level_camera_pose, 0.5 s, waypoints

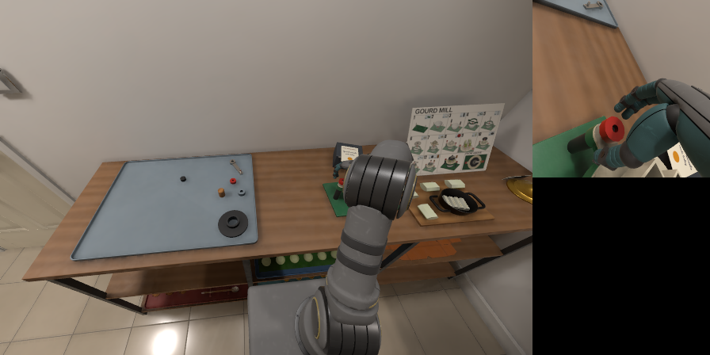R 289 543 491, -1 100 -1, -59 0 81, 50, tips 13 9 105, 20 71 106, 6 71 105. Base. Head -6 47. Camera 661, 0 73 68, 100 0 0
R572636373499600499441500581050t500500500i500500500m500500500 B500500500 E500500

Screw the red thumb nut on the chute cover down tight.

R570636374500600500423500564052t500499500i500501500m500501500 E499500
